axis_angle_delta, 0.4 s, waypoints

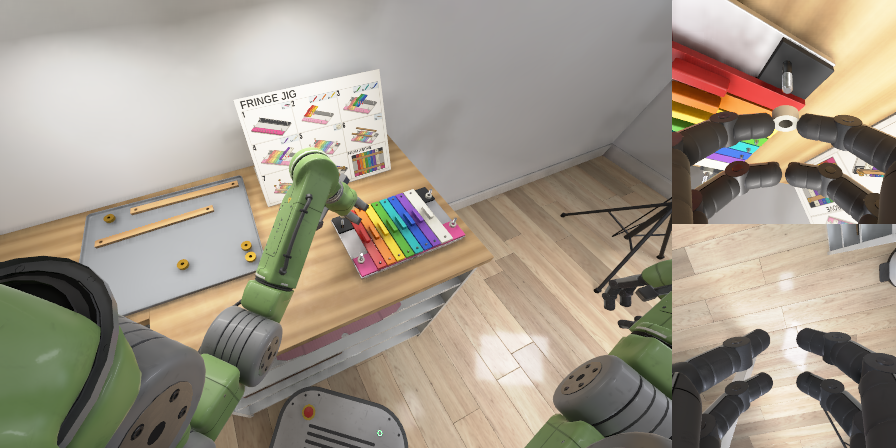R 423 -485 118, 0 0 -100, 91 42 0, 18, tips 18 -17 147, 18 17 146, -18 17 146, -18 -17 146. L 579 100 82, 45 -18 -87, 39 92 0, 13, tips 18 15 131, 18 -14 130, -18 -9 129, -18 9 129. Base. Camera 104 16 665, 58 14 -81, 24 -97 0

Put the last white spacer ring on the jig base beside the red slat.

right position: 0.0 0.0 0.0; gripper: 1.8; index: 0.0 0.0 0.0; middle: 0.0 0.0 0.0; ring: 0.0 0.0 0.0
left position: -0.1 0.1 -2.4; rotation: 0.96 -0.28 0.00 2.3; gripper: 0.0; thumb: 0.0 -0.3 -0.1; index: 0.0 0.4 -0.2; middle: 0.0 0.0 0.0; ring: 0.0 0.0 0.0
base: 0.0 0.0 0.0
